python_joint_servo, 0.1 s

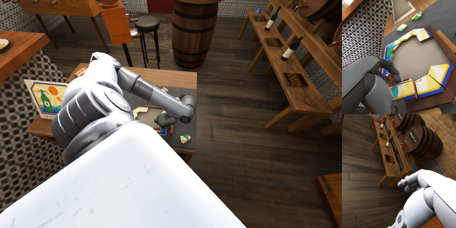R joints 71 78 -31 97 -101 92 -147, 560 -232 1346, 0 0 -100, 100 0 0, 96, tips 17 -13 122, 29 106 123, 6 107 125, -18 107 121. L joints 28 71 -69 123 69 -101 -152, 306 326 861, -1 2 -100, 83 -56 -2, 19, tips 17 -22 108, 26 -70 110, 6 -45 63, -13 -42 57. Torso joints 772. Base. Head 47 57. Camera 98 51 1513, 37 40 -84, 73 -68 0
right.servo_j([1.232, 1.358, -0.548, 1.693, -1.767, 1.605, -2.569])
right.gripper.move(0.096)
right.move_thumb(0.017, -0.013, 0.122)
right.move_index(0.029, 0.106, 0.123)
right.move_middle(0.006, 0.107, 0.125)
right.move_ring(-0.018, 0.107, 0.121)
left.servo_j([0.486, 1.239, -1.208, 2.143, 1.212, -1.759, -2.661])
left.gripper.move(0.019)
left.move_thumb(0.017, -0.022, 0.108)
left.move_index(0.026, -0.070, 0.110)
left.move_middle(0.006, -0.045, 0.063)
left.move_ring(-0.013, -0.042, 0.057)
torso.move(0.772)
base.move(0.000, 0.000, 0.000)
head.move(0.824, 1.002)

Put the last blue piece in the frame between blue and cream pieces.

right.servo_j([1.231, 1.358, -0.548, 1.693, -1.767, 1.604, -2.569])
left.servo_j([0.485, 1.227, -1.219, 2.126, 1.200, -1.749, -2.664])
left.gripper.move(0.003)
left.move_thumb(0.017, -0.029, 0.106)
left.move_index(0.025, -0.062, 0.107)
left.move_ring(-0.013, -0.041, 0.058)
